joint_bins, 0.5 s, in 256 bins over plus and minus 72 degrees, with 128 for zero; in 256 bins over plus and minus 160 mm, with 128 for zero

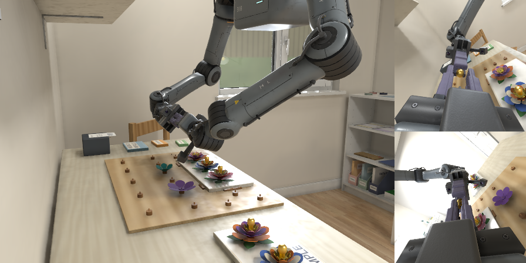R joints 4 23 -28 78 -67 28 38, 334 -5 194, 0 100 0, 70 0 -71, 9. L joints 20 41 -67 86 -25 45 -27, 334 24 193, 0 -100 0, -71 0 -71, 29. Torso joints 715. Base. Camera 657 1015 381, -34 -92 -20, -94 35 -1

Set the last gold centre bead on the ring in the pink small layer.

128 128 128 128 128 128 128 72 128 128 128 128 128 128 128 0 128 128 128 128
